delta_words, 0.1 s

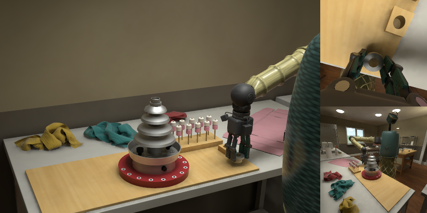R 312 663 1394, 1 100 -1, 88 0 47, 48. Base. Camera 715, 1 33 94, 100 -3 0

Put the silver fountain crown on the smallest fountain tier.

R left 20 up 33 near 4 tipaway 0 close 8 B500500500
